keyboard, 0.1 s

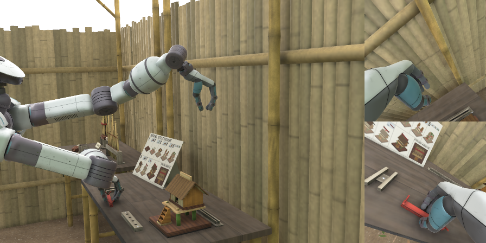R -400 647 1916, 0 100 0, 96 0 28, 23, tips 22 37 153, 34 81 154, 9 80 155. L 97 153 1657, 2 100 5, -92 4 -39, 18, tips 22 -39 153, 33 -77 155, 9 -78 154. Base. Camera 672, 0 13 99, 100 3 0

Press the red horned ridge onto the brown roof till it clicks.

R> x8 thumb 0 3 0 index 0 -2 0 middle 0 -2 0
